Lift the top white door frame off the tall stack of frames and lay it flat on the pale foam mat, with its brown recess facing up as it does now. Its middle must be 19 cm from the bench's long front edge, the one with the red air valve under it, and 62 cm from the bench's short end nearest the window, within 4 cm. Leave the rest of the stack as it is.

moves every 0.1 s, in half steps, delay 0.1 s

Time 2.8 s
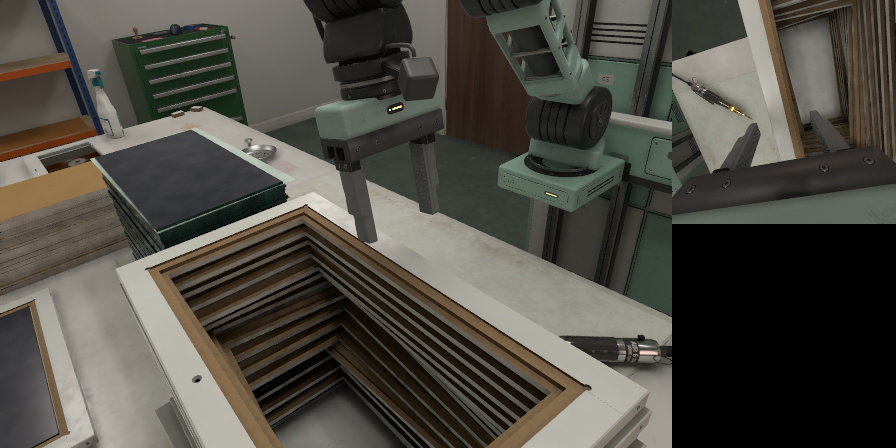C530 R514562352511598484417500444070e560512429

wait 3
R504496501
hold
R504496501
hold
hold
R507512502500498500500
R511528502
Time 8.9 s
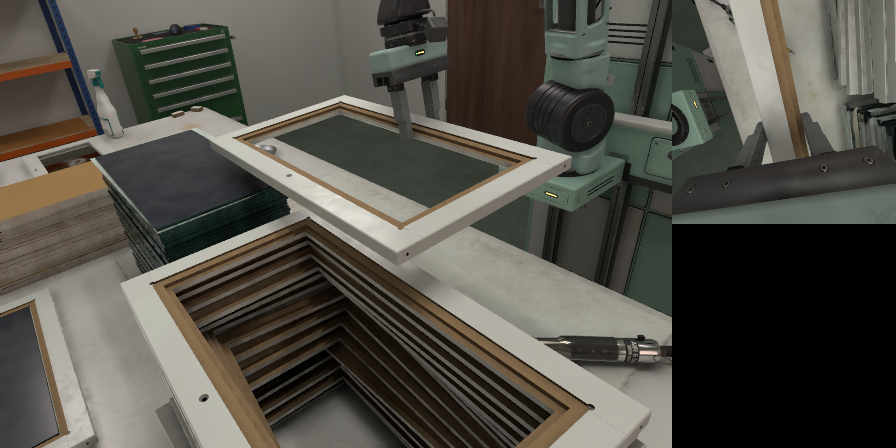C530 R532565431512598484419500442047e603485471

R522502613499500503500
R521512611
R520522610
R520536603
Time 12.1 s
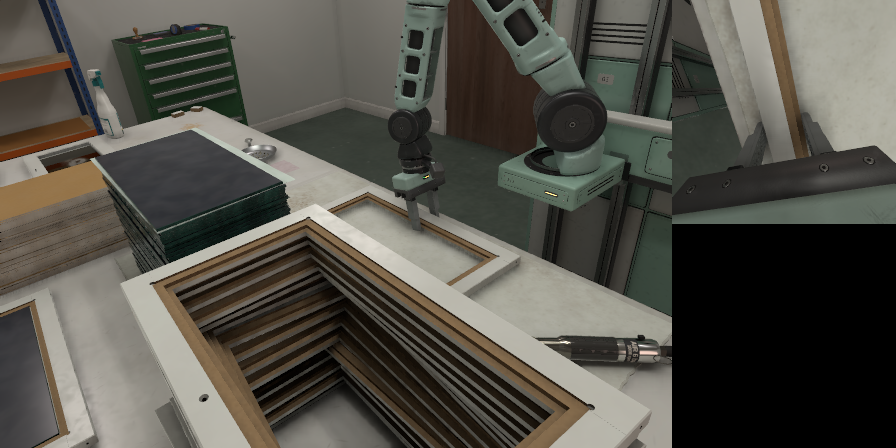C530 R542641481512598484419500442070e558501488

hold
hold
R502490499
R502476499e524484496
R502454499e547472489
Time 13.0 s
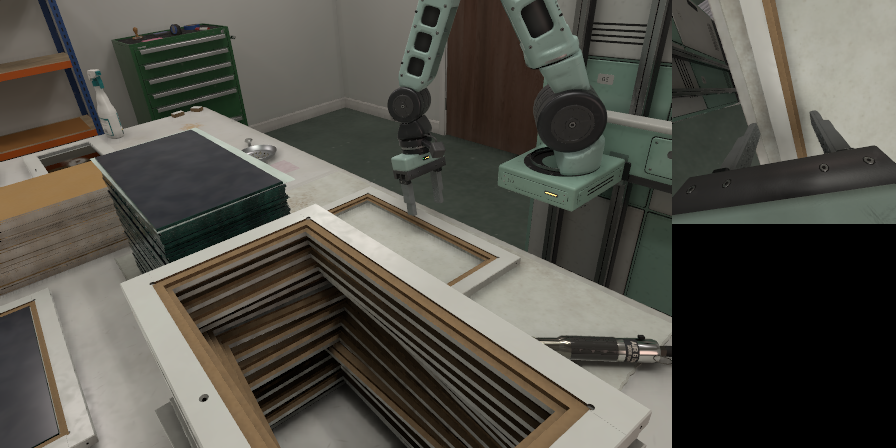C530 R542625481511598484419500442070e577491482

R502436499
R502460499
R502480499
hold
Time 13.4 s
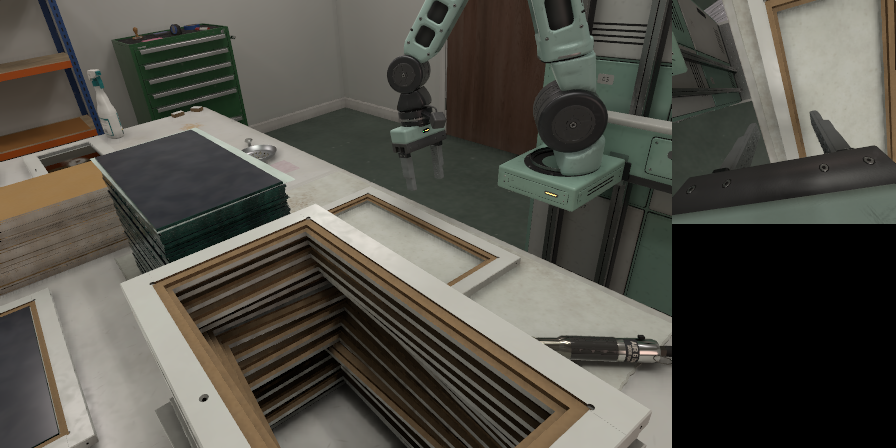C530 R542613481511598484419500442070e586488480

hold
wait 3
R499500498
hold
hold
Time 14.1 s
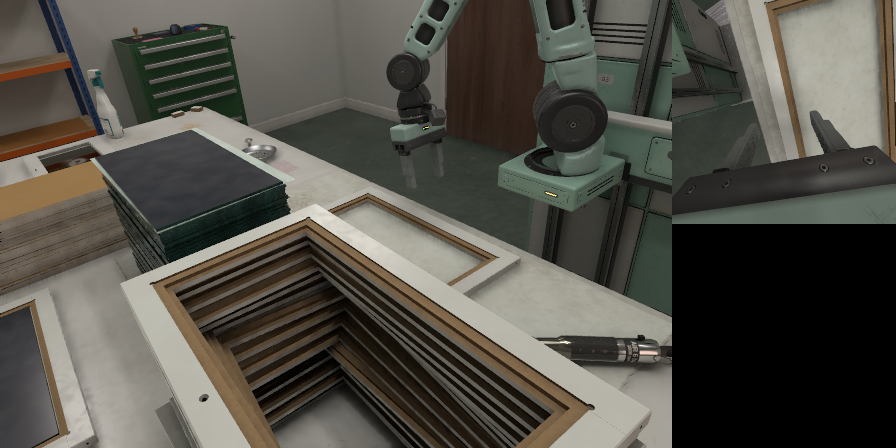C530 R542613481512598484419500442070e586488480

hold
hold
hold
hold
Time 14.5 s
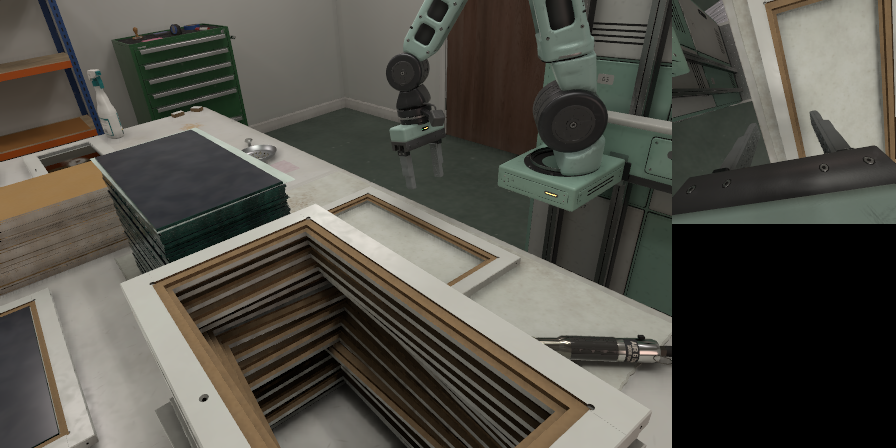C530 R542613481512598484419500442070e586488480

hold
hold
hold
hold
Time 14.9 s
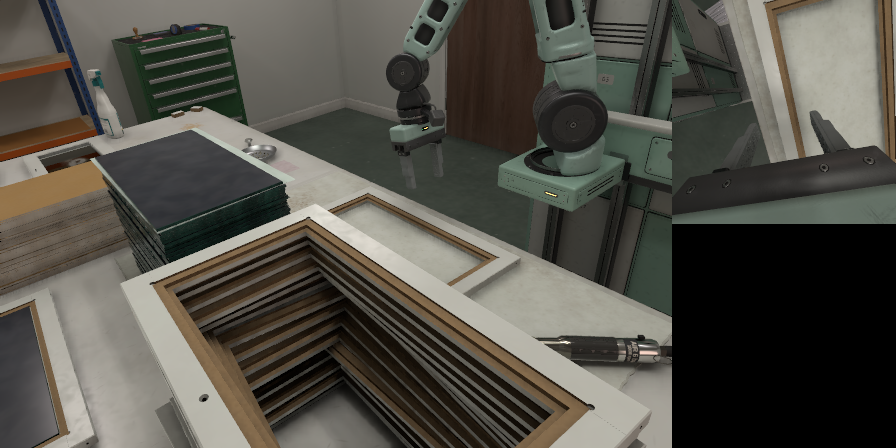C530 R542613481512598484419500442070e586488480

done
